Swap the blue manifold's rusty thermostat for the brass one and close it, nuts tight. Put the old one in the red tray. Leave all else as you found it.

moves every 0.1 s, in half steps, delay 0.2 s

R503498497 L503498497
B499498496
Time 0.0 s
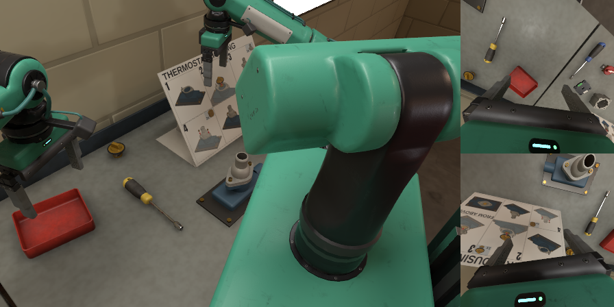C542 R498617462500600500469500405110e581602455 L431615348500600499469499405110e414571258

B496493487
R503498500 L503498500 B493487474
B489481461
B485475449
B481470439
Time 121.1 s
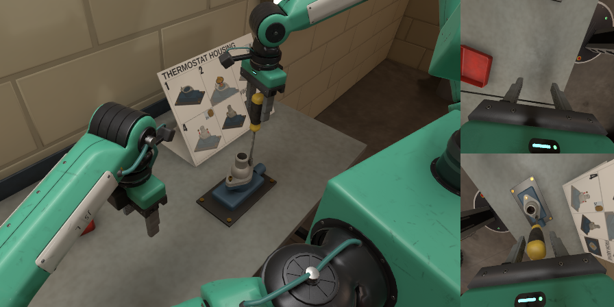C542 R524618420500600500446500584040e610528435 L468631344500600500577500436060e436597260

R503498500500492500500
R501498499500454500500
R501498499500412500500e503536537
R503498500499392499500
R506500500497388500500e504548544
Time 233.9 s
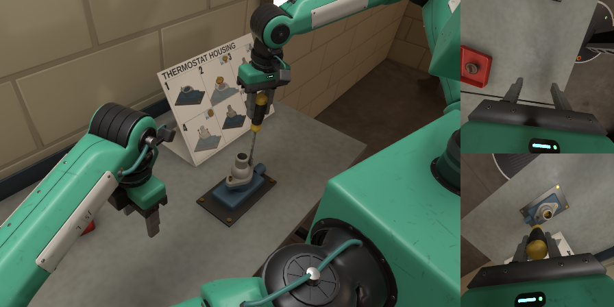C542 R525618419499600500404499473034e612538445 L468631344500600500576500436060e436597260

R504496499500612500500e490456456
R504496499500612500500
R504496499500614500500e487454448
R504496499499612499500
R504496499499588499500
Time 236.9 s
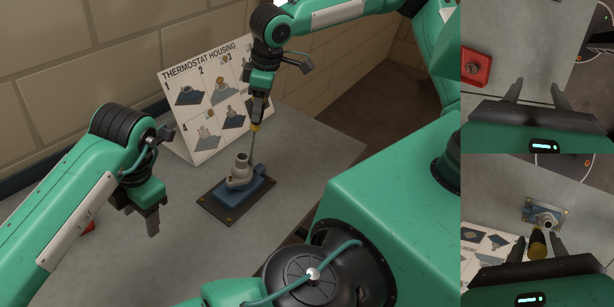C542 R525618419499600500498500400052e611553455 L468631344500600500576500436060e436597260

R501498499501386501500e494534514
R503498500500388500500
R503498500500386500500e492532511
R503500500501388501500
R504500499501388501500e494526509
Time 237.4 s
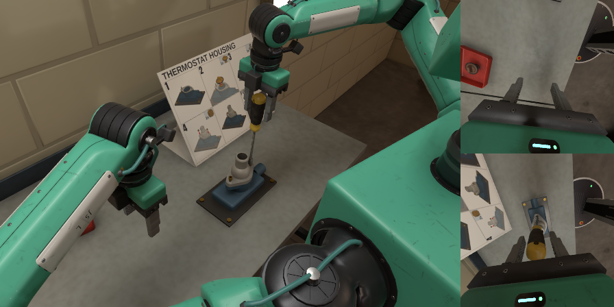C542 R524618419500600499586500449052e610562458 L468631344500600500576500436060e436597260

R504500499501388501500
R504498499503386500500
R501498499501388499500e492530509
R501498499500388500500
R503500500500412500500e496518504
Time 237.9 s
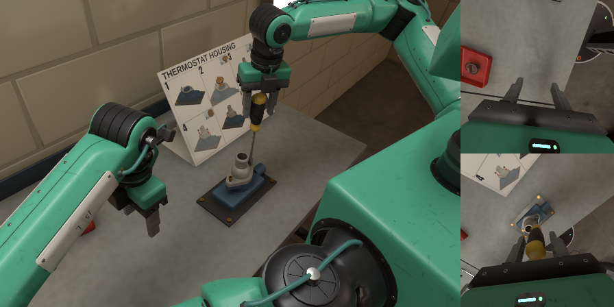C542 R525618419499600500588500548052e608570461 L468631344500600500576500436060e436597260

R504500499501456501500
R504498499501488501500
hold
R503498500500500500460
R503498500500502500460
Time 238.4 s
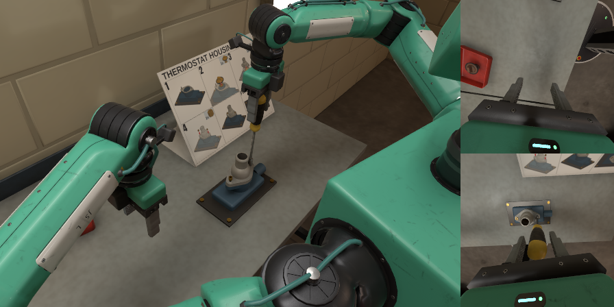C542 R525618419499600500553500585052e608572461 L468631344500600500576500436060e436597260

R503498500500502500460
R503498500500500500490
R503498500500524500490
R503498500500568500490
R503498500499602501500e507480496
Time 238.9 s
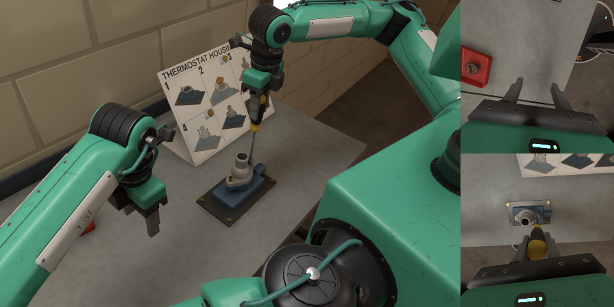C542 R524618419500600500555500583032e608572461 L468631344500600500576500436060e436597260

R504498499500612500500
R504498499500612500500e503472492
R503498500500614500500
R503498500499614499500e503468489
R503498500499612499500
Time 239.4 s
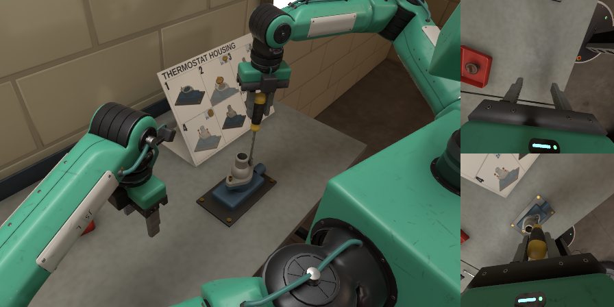C542 R524618419499600500600501506032e610565460 L468631344500600500576500436060e436597260

R504498499500614500500e501468487
R504498499500614500500
R504498499499612499500e500468486
R503498500499614499500
R504498499499614499500e501464482
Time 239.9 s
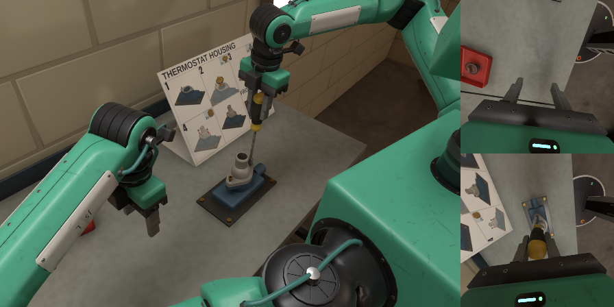C542 R524618419499600500556501417032e611557456 L468631344500600500576500436060e436597260

R506498500499612499500
R506498500499614499500e500464480
R504498499499614499500
R504498499499614499500e497462475
R504498499497614500500
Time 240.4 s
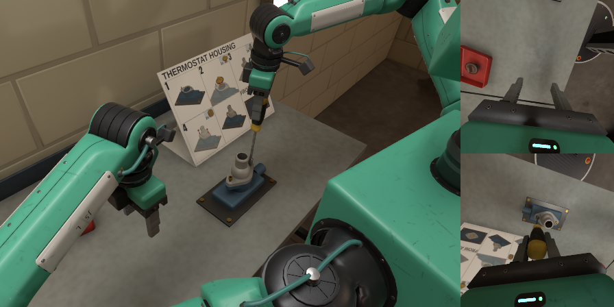C542 R524618419499600500456500410032e612547451 L468631344500600500576500436060e436597260

R504498499497612500500e497460472
R504498499499612499500
R501498499499614499500e493458465
R503498500499612499500
R503498500500612500500e491458460
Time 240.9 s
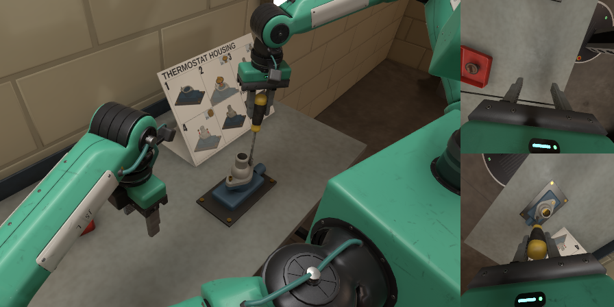C542 R525618419499600500400499493032e611536443 L468631344500600500576500436060e436597260

R506498500500612500500
R506498500500614500500e487454451
R503496500501614499500
R503496500501588499500
R503496500501544499500
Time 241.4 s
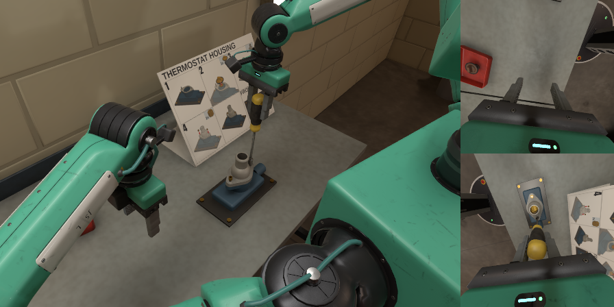C542 R524618419498600499443500582032e610524431 L468631344500600500576500436060e436597260

hold
hold
hold
R504498499501500499521
hold
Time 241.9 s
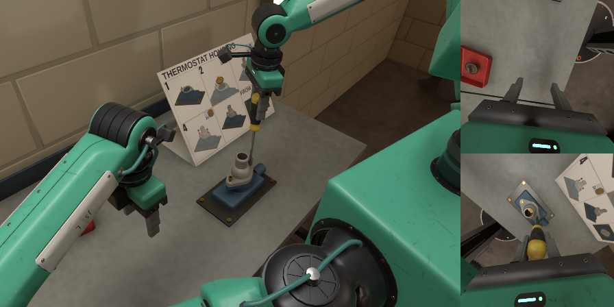C542 R524618419499600499470500595032e609522429 L468631344500600500576500436060e436597260

hold
R503498500500500500500
R503498500500474500500e500510511
R503500500500430500500
R503500500500400500500e509542548
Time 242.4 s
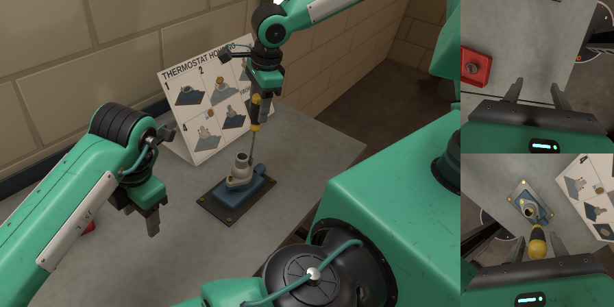C542 R524618419500600500468500595053e609523429 L468631344500600500576500436060e436597260

R504500501500388500500
R504498499501386501500e506546548
R504498499501386501500
R503500497500386500500e500544540
R503500500500388500500
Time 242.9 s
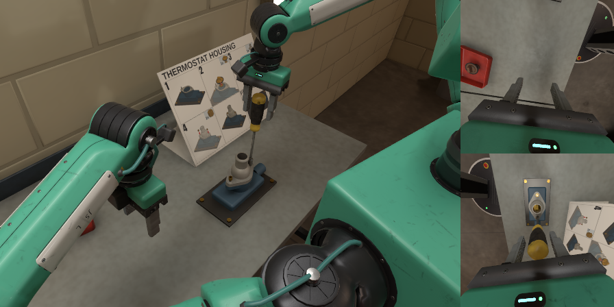C542 R525618419499600500405499531053e612534442 L468631345500600500576500436060e436597260

R501500499500388500500e497544531
R503500500503388500500
R503498500503388500500e496542527
R504498499500386500500
R504498499500386500500e496540524
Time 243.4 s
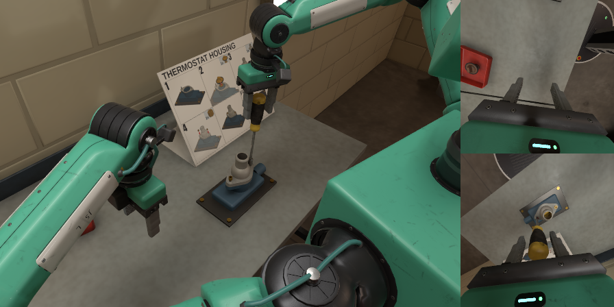C542 R524618419499600500425500434053e612545450 L468631344500600500576500436060e436597260

R503500500500386500500
R501500499501386501500e492536517
R503500497501388501500
R504498499503388500500e494532514
R503498500501386499500
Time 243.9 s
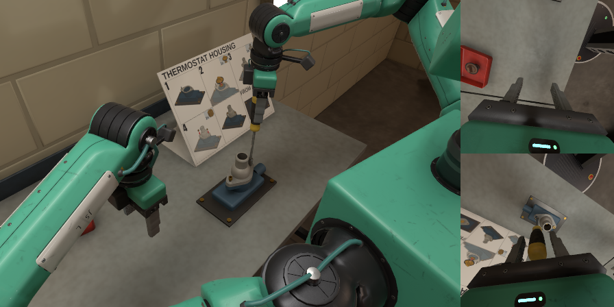C542 R524618419499600500519500402053e611556456 L468631344500600500576500436060e436597260

R503498500500388500500e493532513
R503500500500386500500
R504500499501386501500e493530510
R503500497501386501500
R501498499501388501500e493528507
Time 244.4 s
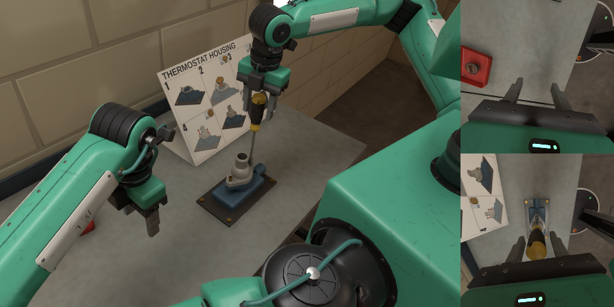C542 R525618419500600499595500468053e610564459 L468631344500600500576500436060e436597260

R503498500500388500500
R503498500501388499500e494528509
R503500500501388501500
R504500499501412501500
R504498499500456500500
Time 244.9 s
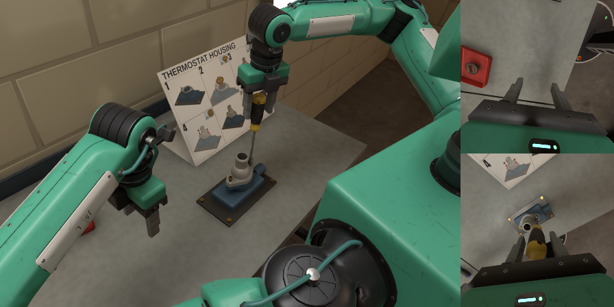C542 R524618419500600500576500565053e608572461 L468631344500600500576500436060e436597260

hold
R501498499
R501500499500500500460
R503500500501500501460e501494499
R503498500501500501460
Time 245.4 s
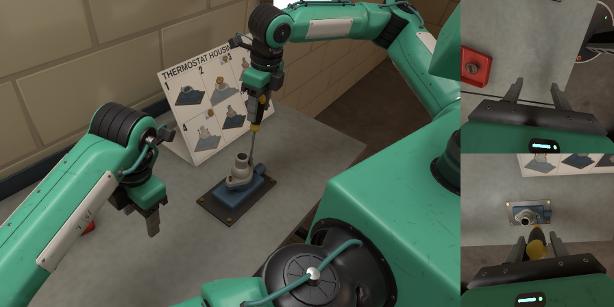C542 R524618419500600500554500584052e607574462 L468631344500600500576500436060e436597260

R503498500500502500490
R503498500500526500490
R503498500500568500490
R504498499500600500500e506476494
R504498499500612500500
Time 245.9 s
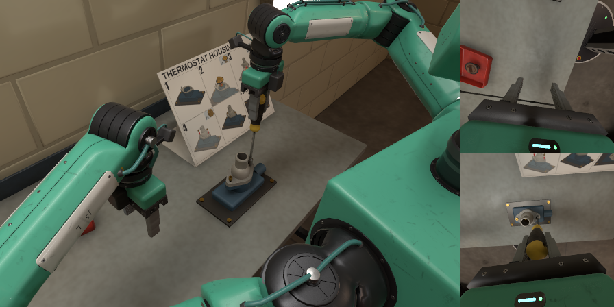C542 R524618419500600500565501576033e608572461 L468631344500600500576500436060e436597260

R504498499500614500500e504472493
R503498500499614499500
R504498501499614499500e504470490
R504498499499614499500
R504498499499612499500e501468487
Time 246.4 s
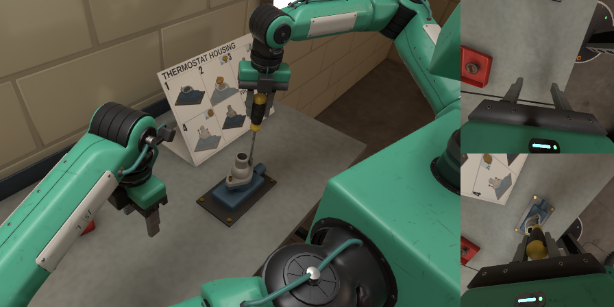C542 R524618419499600500599501484033e610564459 L468631344500600500576500436060e436597260

R504498499499612499500
R504498499499614499500e500468486
R504498499499614499500
R504498499499614499500e500466483
R504498499497614500500
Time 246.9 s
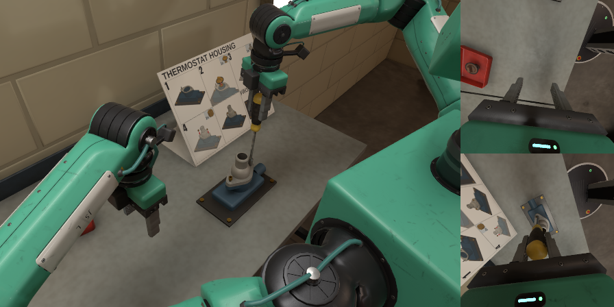C542 R524618419499600500537501407033e611555456 L468631344500600500576500436060e436597260

R504498499497614500500e500464480
R504498499496612499500
R504498499497612500500e497464477
R504496499497612500500
R504496499497612500500e497462472
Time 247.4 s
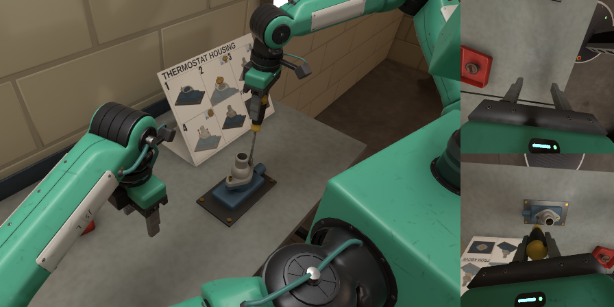C542 R524618419499600500438500421033e612545450 L468631344500600500576500436060e436597260

R503496500499614499500
R503496500499612499500e494458466
R504496499500612500500
R504496499500614500500e491456460
R504496499499614499500
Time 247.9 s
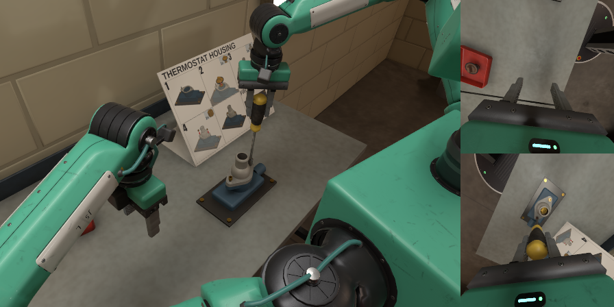C542 R524618419499600499401499513033e612535442 L468631344500600500576500436060e436597260

R503496500499614499500e487456453
R504498499499612499500
R504498499500586497500
R504496499501544499500
hold
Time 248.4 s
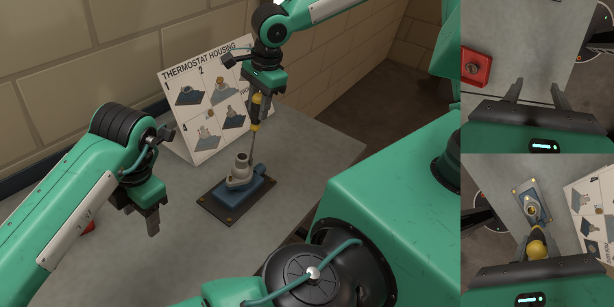C542 R524618419499600499460500592033e610524431 L468631344500600500576500436060e436597260

hold
hold
R506498500500500500519
hold
R503498500
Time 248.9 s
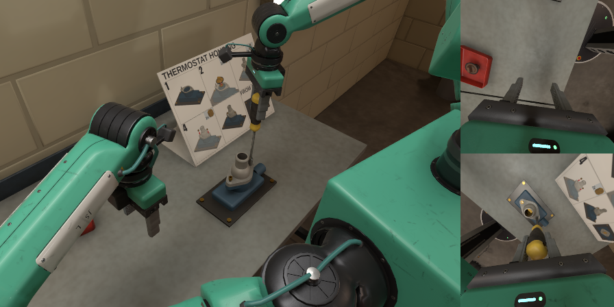C542 R524618419499600500470500595033e610523430 L468631344500600500576500436060e436597260

hold
R501500499501474499500e496510507
R504500499501430499500
R504500499500398500500e506540548
R504500501500388500500
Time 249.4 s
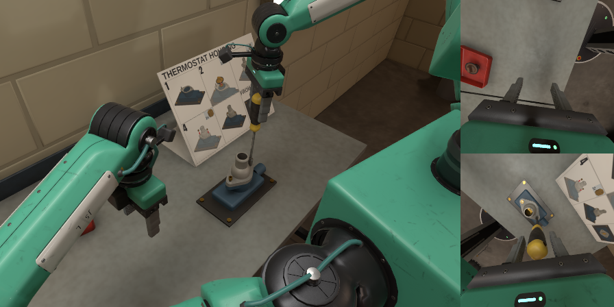C542 R524618419499600500458499591052e610526433 L468631344500600500576500436060e436597260

R503500500500386500500e503546545
R501498499500386500500
R503498497501388501500
R504500499501388501500e500544534
R506500500501386499500
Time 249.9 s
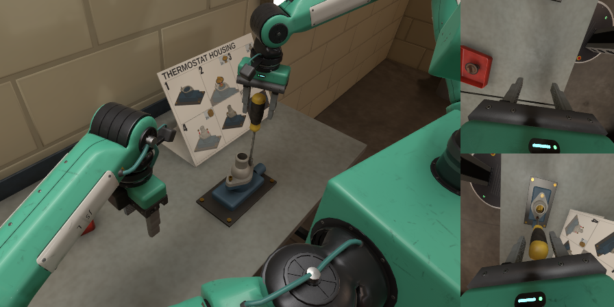C542 R524618419499600500401499511052e612538445 L468631344500600500576500436060e436597260

R503498500501388499500e494542528
R501500499500388500500
R501500499500388500500e496540524
R503500500501386501500
R504498499501388501500e494536520
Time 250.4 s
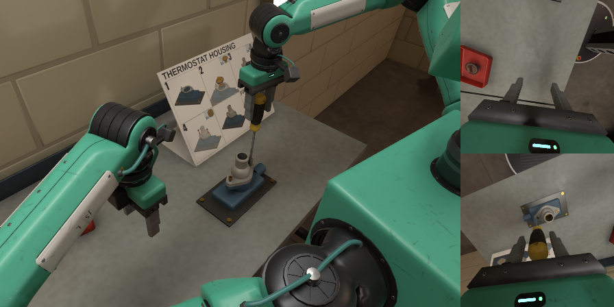C542 R524618419499600499441499420052e611549452 L468631344500600500576500436060e436597260

R504498499501386499500
R503498500501386499500e493534516
R503500500500388500500
R503500500501388501500e493534513
R504500499501388501500
